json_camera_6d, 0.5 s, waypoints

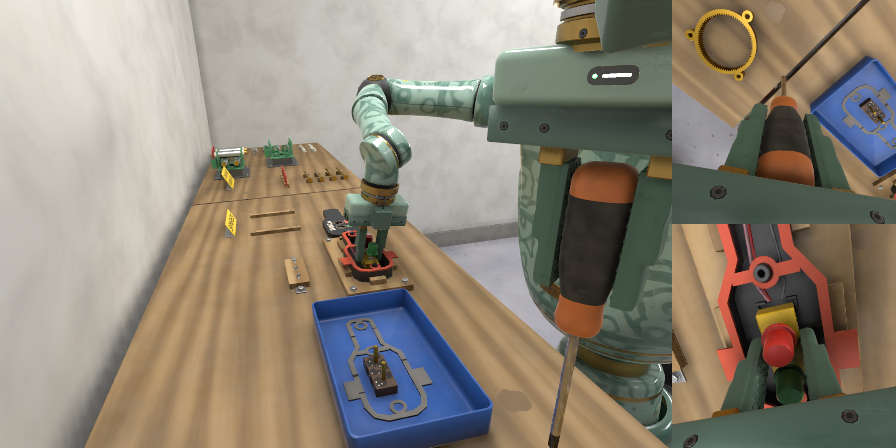R 65 60 772, -10 90 43, 97 0 24, 27. L 144 28 222, 5 93 36, -68 -23 69, 29. Base. Camera 375, -5 -93 -35
{"right": {"position": [0.065, 0.060, 0.772], "rotation": [-0.217, -0.445, 0.869, 0.971, -0.003, 0.240], "gripper": 0.027}, "left": {"position": [0.144, 0.028, 0.222], "rotation": [-0.728, 0.282, -0.625, -0.684, -0.227, 0.693], "gripper": 0.029}, "base": [0.000, 0.000, 0.000]}

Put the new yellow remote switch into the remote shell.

{"right": {"position": [0.062, 0.065, 0.775], "rotation": [-0.215, -0.341, 0.915, 0.976, -0.110, 0.188], "gripper": 0.017}, "left": {"position": [0.144, 0.027, 0.222], "rotation": [-0.728, 0.282, -0.625, -0.684, -0.227, 0.693], "gripper": 0.000}, "base": [0.000, 0.000, 0.000]}
